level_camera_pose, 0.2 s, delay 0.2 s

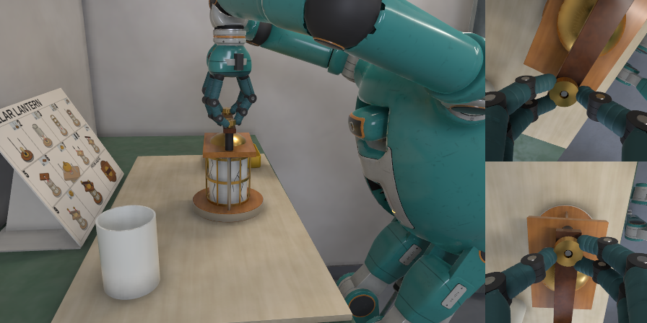R -37 159 897, 0 100 1, 98 0 18, 16, tips 0 -17 144, 12 18 147, -12 14 146. L -24 160 765, 0 100 0, 87 0 49, 17, tips 0 17 144, 12 -17 146, -12 -16 146. Base. Camera 403, 0 31 95, 100 -1 0
R491540474500600501598500518016t500500500i500500500m500500500 L494540441500600500587500549017t500500500i500500500m500500500 B500500500

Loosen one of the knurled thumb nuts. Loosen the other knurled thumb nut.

R491540474500600501548499588002t500524488i500476490m500482492 L494540442500600501510499599002t500477489i500521490m500517493
